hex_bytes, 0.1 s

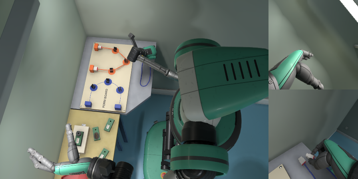R 20 1380 850, -11 92 37, 96 0 29, 2, tips 17 35 124, 17 58 125, 6 45 62, -10 43 56, -22 42 51. L -264 738 179, -58 -2 82, 82 0 58, 96, tips 15 12 123, 21 -106 124, 4 -106 125, -13 -107 122, -28 -104 102. Base. Camera 1440, -4 91 41, 100 4 0

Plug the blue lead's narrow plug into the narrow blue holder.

8037C37E0859801725FFF800800800800800800800800800800800800800800800800800800800800800000800800800800800800800800800800800800800800800800800800
